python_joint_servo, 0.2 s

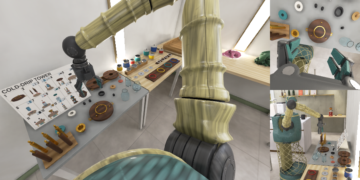R joints 145 35 41 121 -55 -63 58, 601 -143 274, 0 0 -100, 1 -100 0, 94. Torso joints 576. Camera 113 -55 669, 56 -47 -68, -64 -77 0
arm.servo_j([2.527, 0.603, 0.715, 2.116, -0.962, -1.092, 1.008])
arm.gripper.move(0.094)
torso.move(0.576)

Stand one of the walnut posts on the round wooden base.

arm.servo_j([2.493, 0.527, 0.765, 2.131, -0.956, -1.046, 1.067])
arm.gripper.move(0.086)
